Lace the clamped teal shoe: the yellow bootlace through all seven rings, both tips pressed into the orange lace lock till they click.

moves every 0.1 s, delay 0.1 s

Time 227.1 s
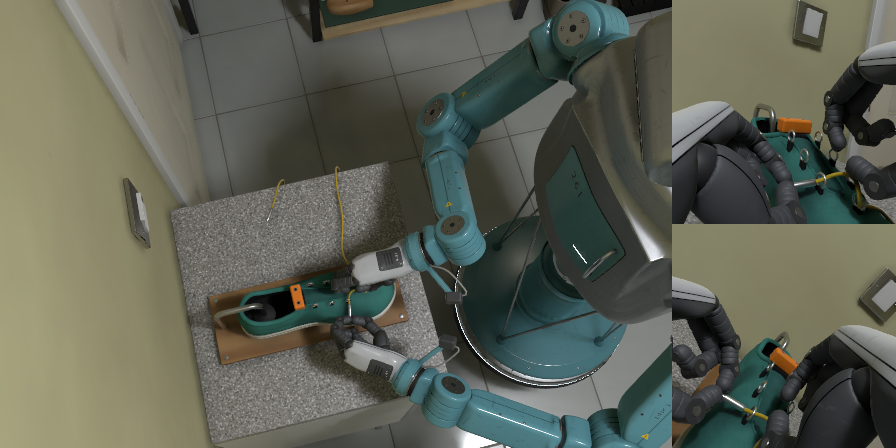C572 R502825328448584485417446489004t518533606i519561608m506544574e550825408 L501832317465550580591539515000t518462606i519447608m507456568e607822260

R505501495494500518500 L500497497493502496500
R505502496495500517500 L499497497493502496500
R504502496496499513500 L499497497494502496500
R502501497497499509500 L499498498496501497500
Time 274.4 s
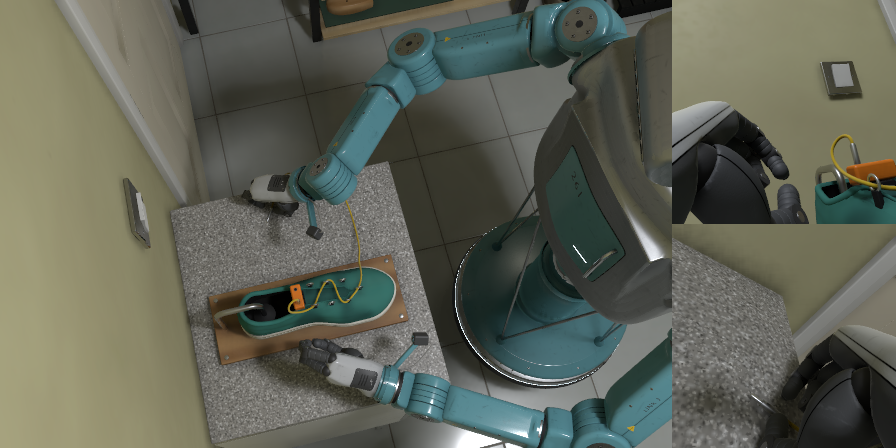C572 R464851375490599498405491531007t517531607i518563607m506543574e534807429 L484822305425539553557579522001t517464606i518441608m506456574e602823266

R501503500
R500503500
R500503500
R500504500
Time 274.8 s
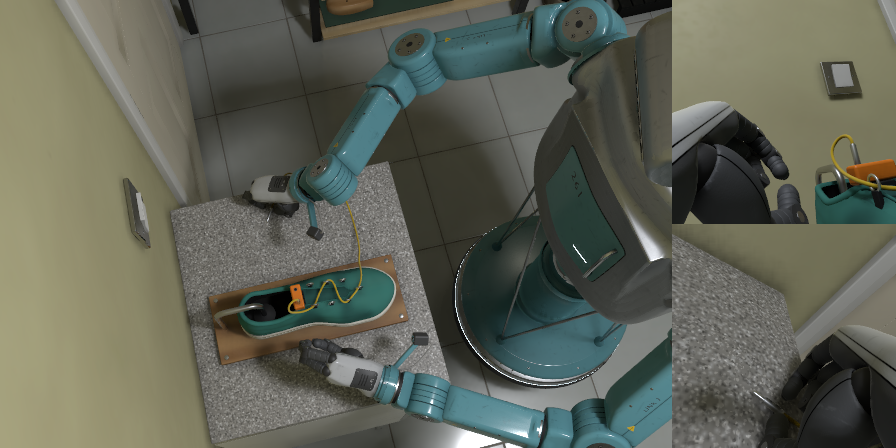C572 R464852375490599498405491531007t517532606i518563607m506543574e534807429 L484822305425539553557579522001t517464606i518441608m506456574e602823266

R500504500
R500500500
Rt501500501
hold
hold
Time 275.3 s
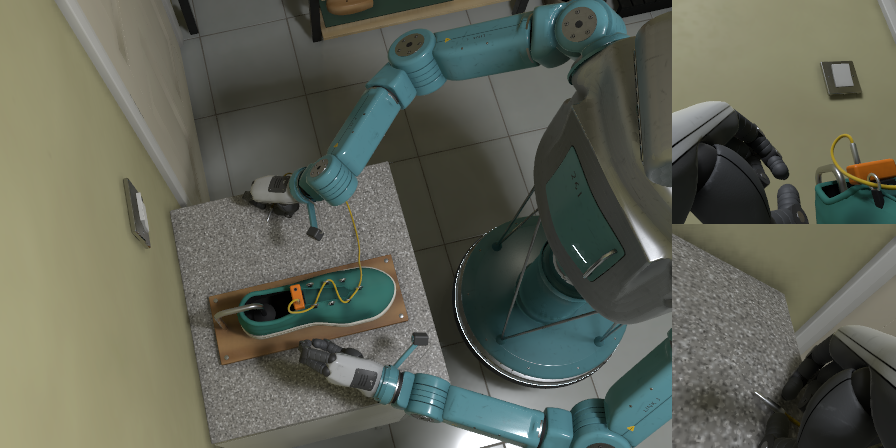C572 R464851375490599498405491531006t518532606i518563607m506543574e534807429 L484822305425539553557579522001t517464606i518441608m506456574e602823266

hold
Rt500499500
R500501500t500504500i500495500
R500503500
R500504500t500504500i501495500
Ri501495500
Ri501495500
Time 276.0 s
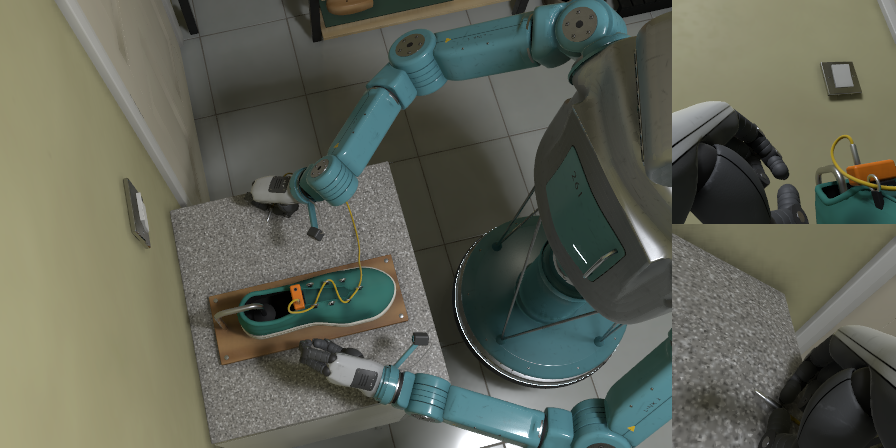C572 R464852375490599497405491531000t518536606i519558608m506543574e534807429 L484822305425539553557579522001t517464606i518441608m506456574e602823266

Rt500501501i500495500
Rt500502501i500496500
Rt500498501i500499500
Rt500500499i500498498m500500499
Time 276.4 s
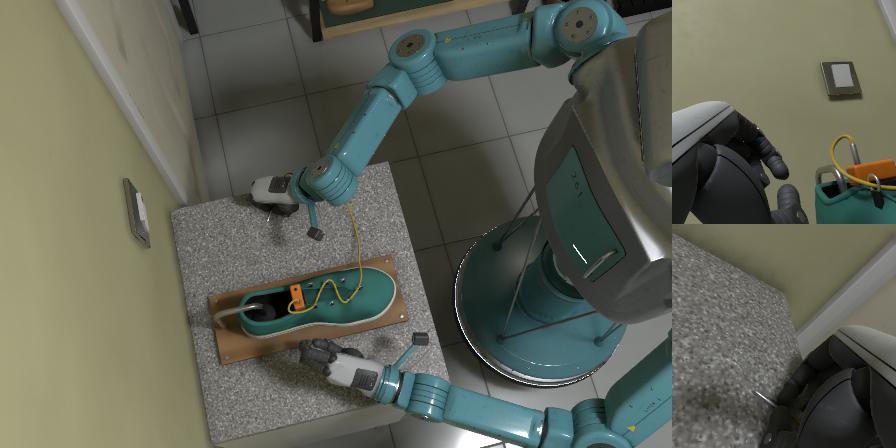C572 R464852375490599497405491531000t518537606i519554608m507543574e534807429 L484822305425539553557579522001t517464606i518441608m506456574e602823266

Rt501501499i501497498m500500497
Rt501503499i501496498
R500502500m500500497
Rt500503500i500497499m500500497
R500500500m500500497
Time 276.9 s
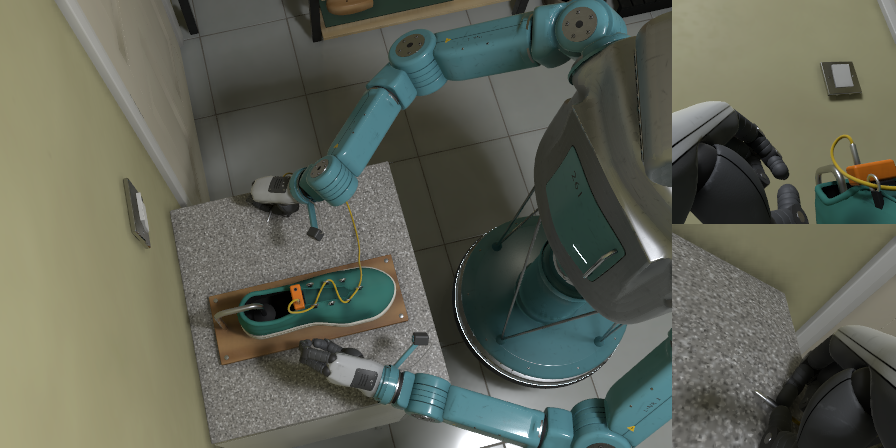C572 R464852375490599498405491531000t518537605i519553608m507543571e534808429 L484822305425539553557579522001t517464606i518441608m506456574e602823266

R500495500m500500499
R501487500
R502476498499499501500t500504498i501495497 L501499501500500498500
R506468493498496503500 L502498505499499494500
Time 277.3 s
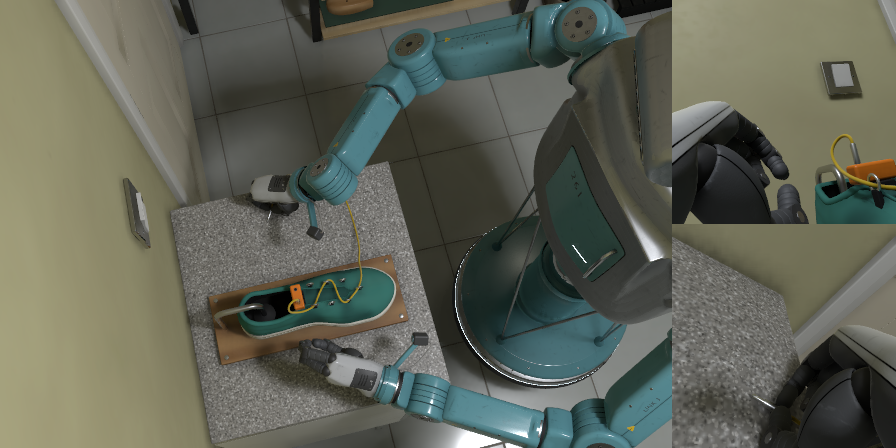C572 R464848375490599497405491531000t518537606i519553608m507544569e534806430 L484823305425540553557579522001t517464606i518441608m506456574e602823266

R513464487495492505500t501505497i501494497 L504497511497497489500
R518465483493489507500 L507496514496497485500
R520470481492488508500t501507497e502497516 L508496514496496483500
R520475480492488509500t501508496i502493496m500500499 L508497514496496482500
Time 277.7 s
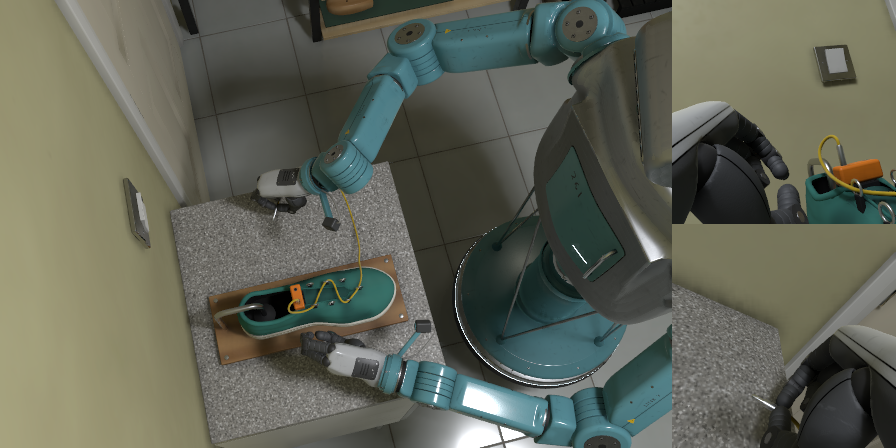C572 R470834369482598488403485520000t518537606i519552608m507543569e534805435 L486822310431554549569569521001t517464606i518441608m506456574e604829276

R521480479492487509500 L508498514496496482500e491502516
R521486479492487508500t501509495i501492495 L508497515496496482500e487495505
R521492478492488508500 L509497515496496483500e484490500
R522497477492488508500t501510494i499491494m500500499 L509498515496496482500e482487497
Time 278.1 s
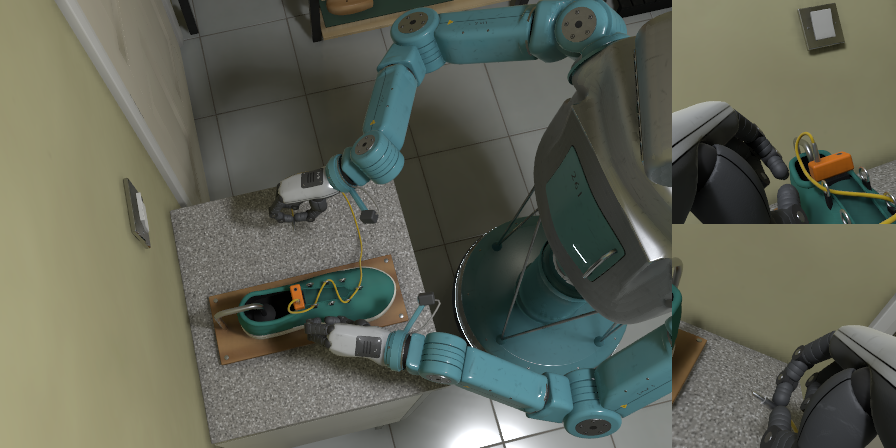C572 R478826359473593473404474505000t518537606i522552608m507543568e536806440 L490821315445572542583550522001t517464606i518441608m506456574e599829280

R523501477492488509500 L511499515496496482500e480484496
R524503477492487509500 L512500515495496482500e479481495
R524504477492487509500t501511494i502489493m500501499 L512501515495497482500e478479496
R523506478492488508500 L512501515496497483500e478479498
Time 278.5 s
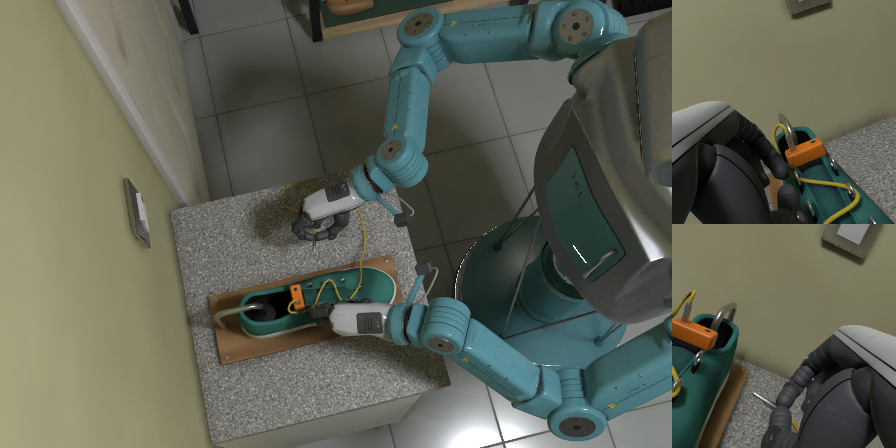C572 R488826349468585458408461491000t517538606i519552608m507544567e541811442 L495821321463587534592530525001t517464606i518441608m506456574e590821278

R520509479493490507500t502512493i503488492 L511502516497497486500e480481500
R515510483495493505500 L508504516498498490500e485486502
R508512490t502514492i502487491m500500499 L504509513499499494500
R502512496 L500511509
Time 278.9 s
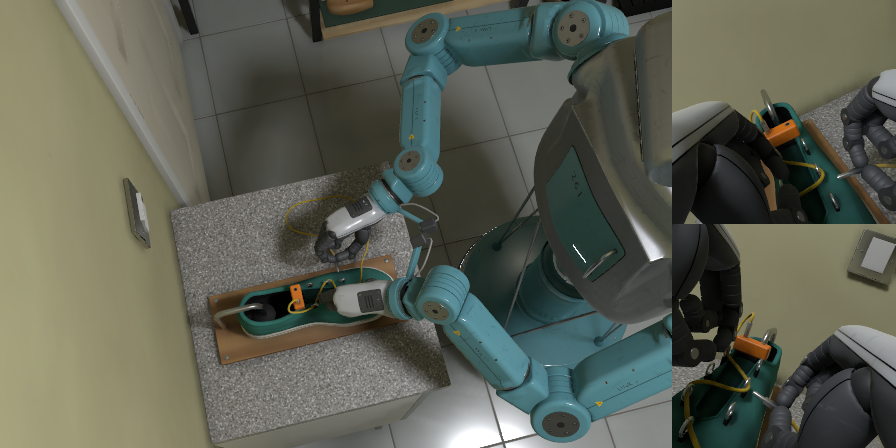C572 R495829340467578447414452484000t518538606i519551608m507544566e544816442 L500823328478593529595514528001t517464606i518441608m506456574e584816279

R500510499t502515492i503486491m500500498 L498509506
R500506500 L498506504
R500503500t502516491i503485489
hold
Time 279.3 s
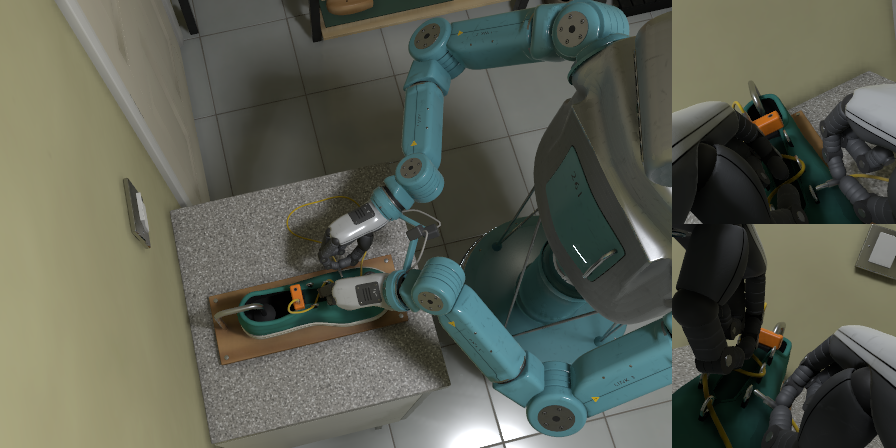C572 R495833340467578447414452484000t517538606i519552609m507544564e545817441 L499826330479593529595513528001t517464606i518441608m506456574e584817281

Rt503517490i504484488m500500499
hold
Rt503518489i504483487
hold
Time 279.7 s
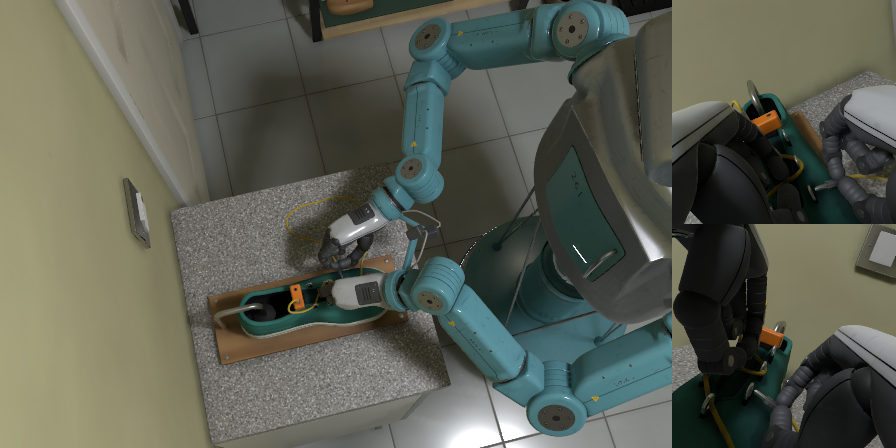C572 R495833340467578447414452484000t517538606i519552609m507544564e545818441 L499826330479593529595513528001t517464606i518441608m506456574e584817281

hold
hold
hold
hold
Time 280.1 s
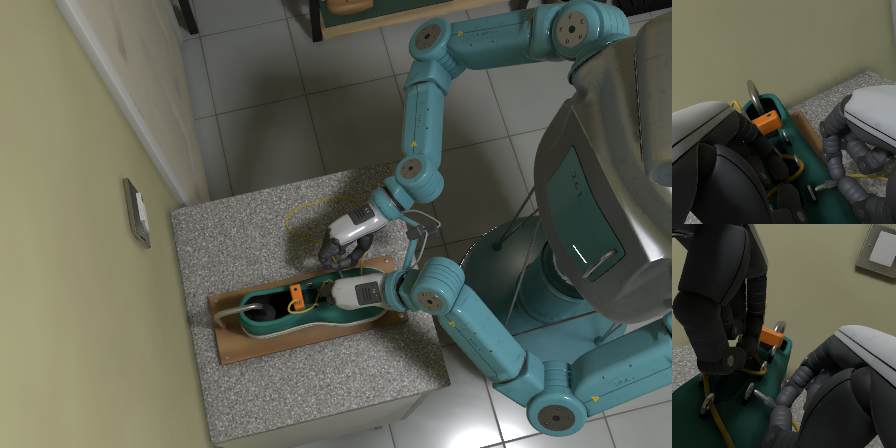C572 R495833340467578447414452484000t517538606i519552609m507544564e545818441 L499826330479593529595513528001t517464606i518441608m506456574e584817281

hold
R500500499501500500500
R501501497502501500500 L500501500
R501501496501501500500 L500504501
R501500496499500499500 L500507501
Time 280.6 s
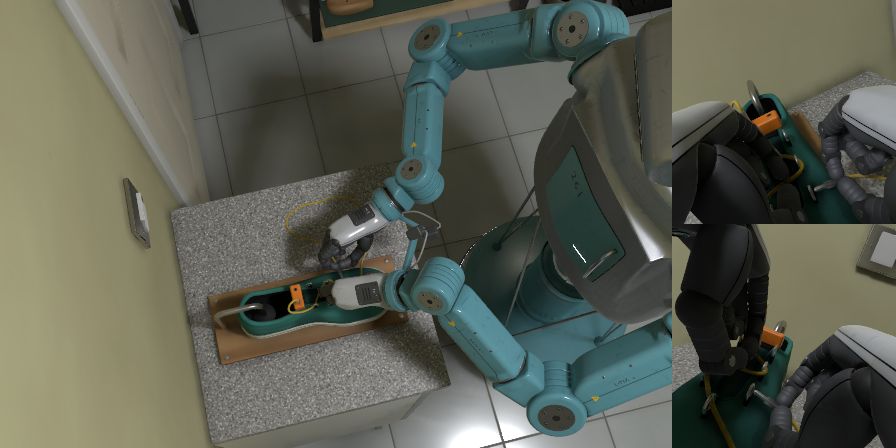C572 R495833339466579448414452484000t517538606i519552609m507544564e545818440 L499826330479593529595513528001t517464606i518441608m506456574e585817281

R501499496497500498500 L500508502
R502499495496500497500 L499507502
R502499494496499497500 L499506502500501500500
R502499494496499497500 L500505501
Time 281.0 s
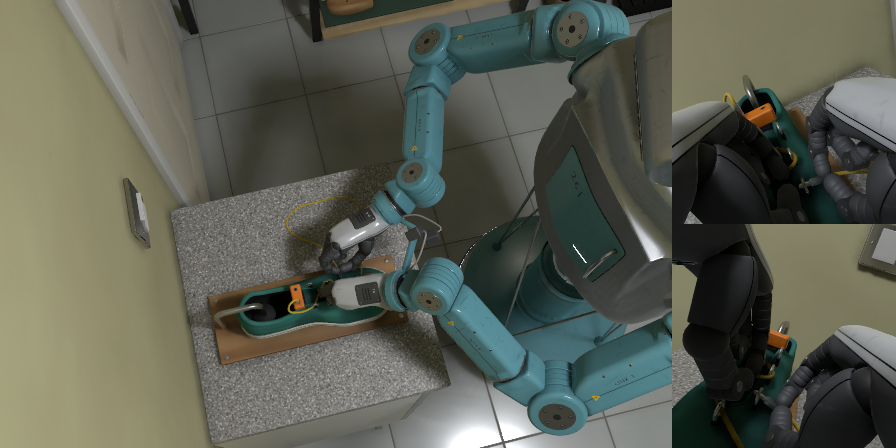C572 R496833337469577445412454485000t517538606i519552609m507544564e545819439 L499830331479593529595513528001t517464606i518441608m506456574e585818281

R502499495497500497500 L500504501
R501499497498500498500
R500499498 L500502500m500500501
hold
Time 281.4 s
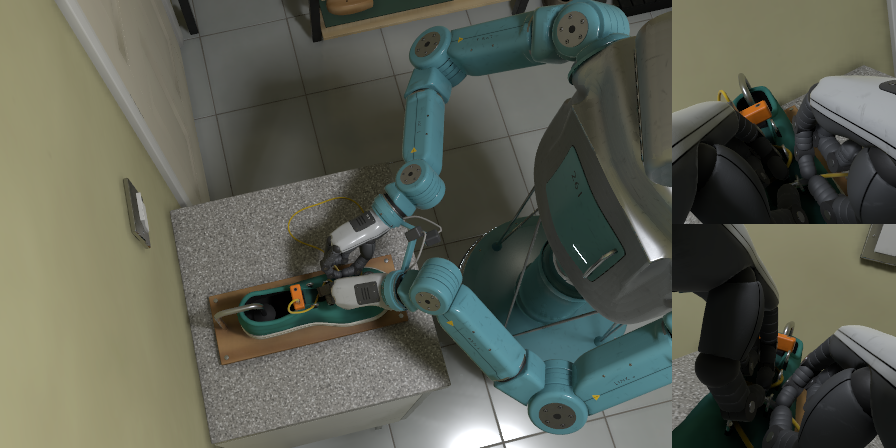C572 R497832335472576442411457487000t517538606i519552609m507544564e546819438 L499831331479593529595513527001t517464606i518441608m506456574e585818282

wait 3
Li500501500
Lt500496500i500505500
hold
Li500505500
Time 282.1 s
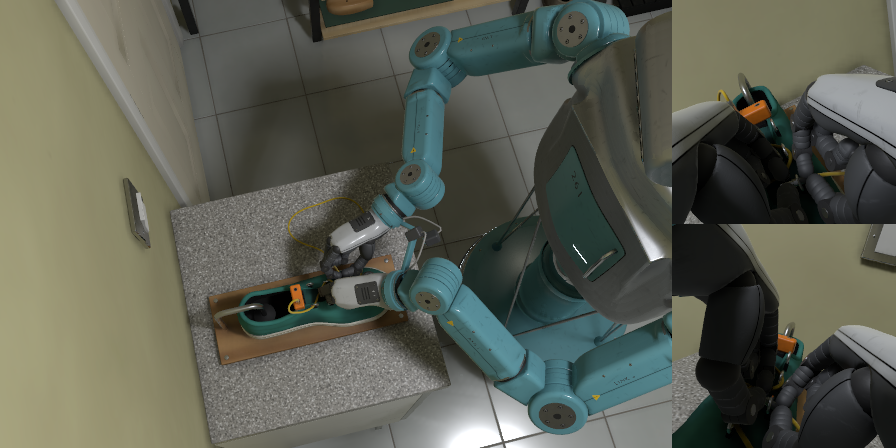C572 R497832335472576442411457487000t517538606i519552609m507544564e545819438 L499831331479593529595513527000t517462606i519444608m506456575e586818282

Lt500503500i501505499
Li501505499
Lt500499499i500502498m500500499
L500501500500500500500t501495498i501503497m500500497
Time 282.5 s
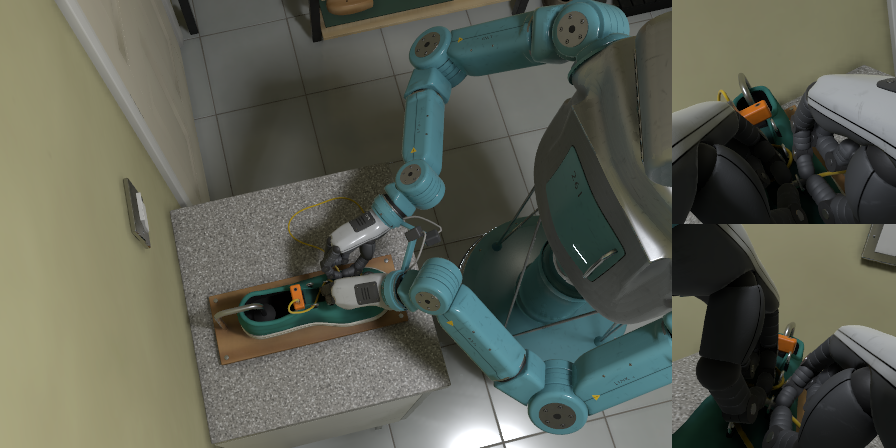C572 R497832335472576441411457487000t517538607i519551609m507544563e546819438 L499831331479593529595513527000t517464606i519447608m506456574e585818281

Lt501493498i501504497
Lt501496498m500500497
Rt503518488m500501499 Lt500496498m500500497
Rt503516490i503485489m499500500 Lm500500497
Rt502509495i502494494m500498503 Lm500500497
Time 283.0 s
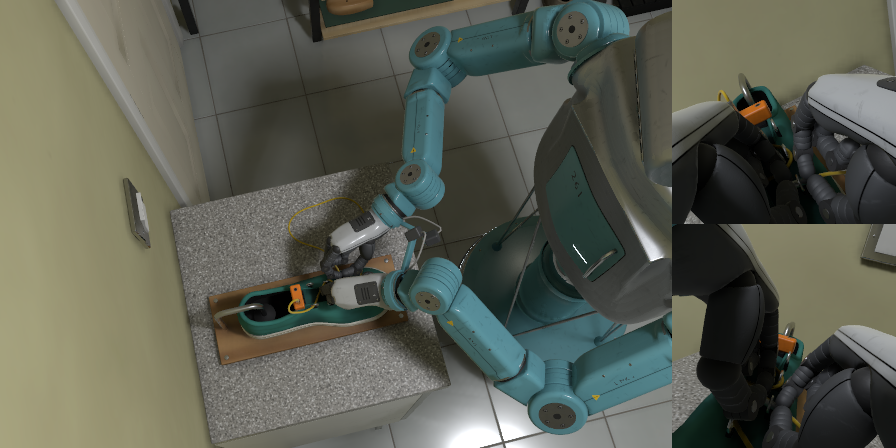C572 R497832335472576442411457487000t517538607i519551609m507545563e546819438 L499831331479593529595513527000t518461606i519447607m506456570e585818281

Rt501501499i500503499m500497507 Lt500495498m500500497
Rt500498500i498506499m500501508
Rt500498500i496506499m500501508 Lm500500497
Ri498504500 Lt500497498i500503498m500500497
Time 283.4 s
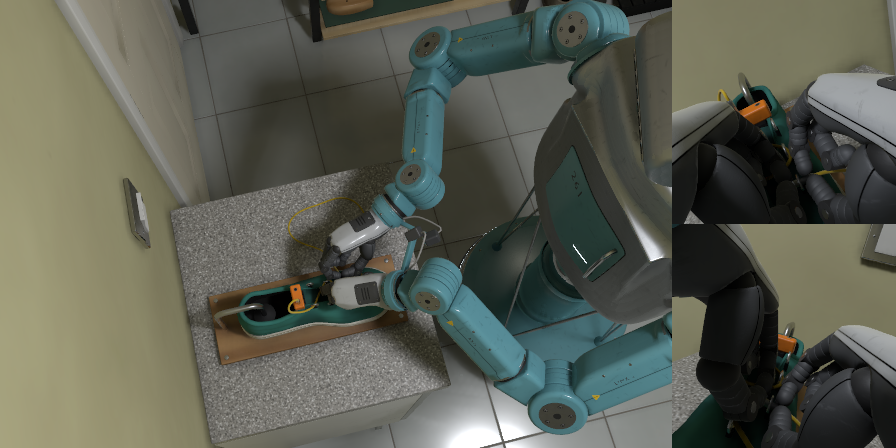C572 R497832335472576441411457487000t517537607i519557608m506544572e546819438 L499831331479593529595513527000t517461606i519447608m506456567e586818282

R501501500i499501500m500500502 Li500504498
R502501501i500499500 L501499499
R502499503 L502498497501500502500
R502496506t500499500i500501500 L502498494501500504500t501497499i501503499
